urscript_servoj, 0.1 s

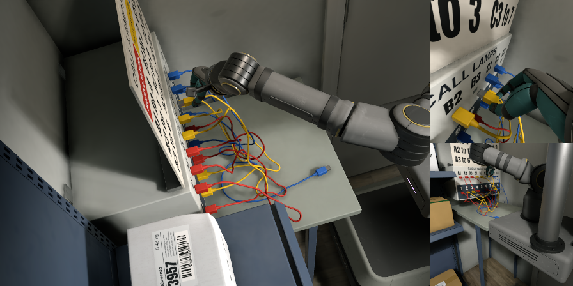R joints 137 -68 84 83 56 55 59, 606 -151 1100, 47 0 -88, 2 -100 1, 5, tips 13 26 104, 13 51 105, 5 38 54. Torso joints 579. Base. Camera 565 491 1883, 2 -54 -84, -96 22 -17
servoj([2.3980, -1.1887, 1.4597, 1.4436, 0.9833, 0.9563, 1.0233])
rq_move(238)
set_thumb([0.013, 0.026, 0.104])
set_index([0.013, 0.051, 0.105])
set_middle([0.005, 0.038, 0.054])
set_torso([0.579])
set_base([0.000, 0.000, 0.0000])

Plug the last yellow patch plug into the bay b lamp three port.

servoj([2.4437, -1.1826, 1.4714, 1.3718, 0.9680, 1.0094, 1.0377])
rq_move(255)
set_thumb([0.013, 0.032, 0.103])
set_index([0.014, 0.045, 0.104])
set_base([0.000, 0.000, -0.0003])
